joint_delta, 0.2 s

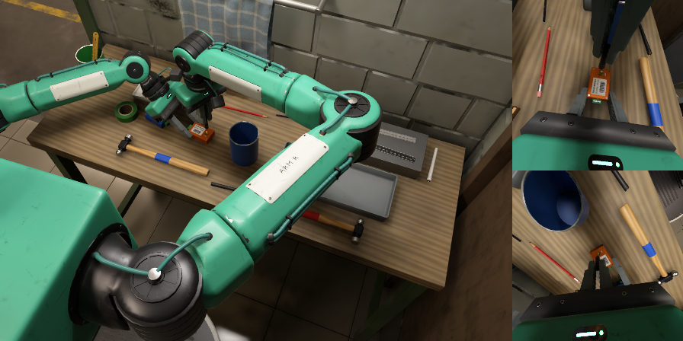R joints 88 28 -97 100 86 -83 -167, 569 -82 86, 0 0 -100, -86 52 0, 8. L joints 52 24 -64 89 87 -67 -50, 575 -35 18, -12 -66 -74, -98 18 0, 39. Torso joints 603. Base. Camera -38 -409 911, 51 16 -85, 31 -95 1

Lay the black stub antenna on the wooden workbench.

R530532511537505502544501 L506502501506503496507490 T492 B500500500
